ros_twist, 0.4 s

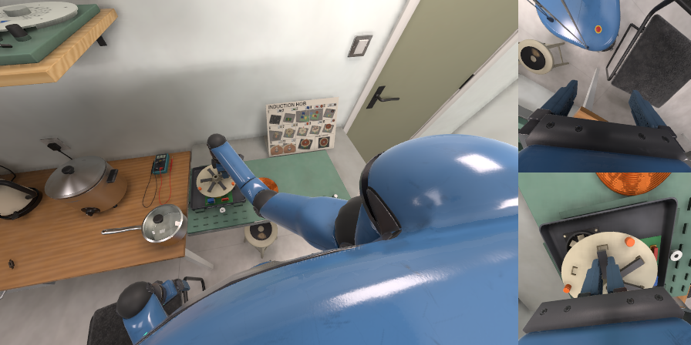R 610 -103 896, 0 0 -100, -96 28 0, 14. L 221 248 861, 0 0 -100, -20 98 0, 94. Base. Camera 94 -33 1620, 51 -26 -82, -45 -89 0

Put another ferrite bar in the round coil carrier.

right_twist: {linear: {x: -0.002, y: 0.002, z: -0.030}, angular: {x: 0.00, y: 0.00, z: 0.00}}
right_gripper: {position: 0.000}
left_twist: {linear: {x: 0.000, y: 0.000, z: 0.000}, angular: {x: 0.00, y: 0.00, z: 0.00}}
left_gripper: {position: 0.094}
cmd_vel: {linear: {x: 0.000, y: 0.000}, angular: {z: 0.000}}
